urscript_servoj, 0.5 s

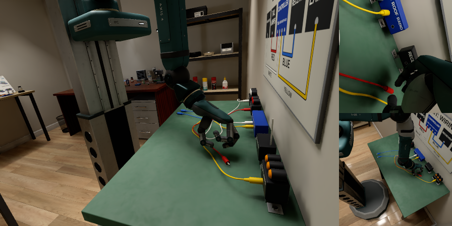R joints 11 82 99 -45 -39, 558 -110 31, 14 -41 -90, 95 32 0, 11, tips 17 29 107, 18 66 108, 6 43 74. Torso joints 936. Base. Camera 716 -506 298, -58 75 -33, 81 57 -12
servoj([0.1981, 1.4300, 1.7250, -0.7817, -0.6774])
rq_move(227)
set_thumb([0.017, 0.029, 0.107])
set_index([0.018, 0.066, 0.108])
set_middle([0.006, 0.043, 0.074])
set_torso([0.936])
set_base([0.000, 0.000, 0.0000])

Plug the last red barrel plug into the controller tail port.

servoj([0.1998, 1.5490, 1.5585, -0.7786, -0.7805])
rq_move(236)
set_thumb([0.018, 0.032, 0.106])
set_index([0.018, 0.062, 0.107])
set_middle([0.006, 0.044, 0.074])
set_base([0.000, 0.000, -0.0002])
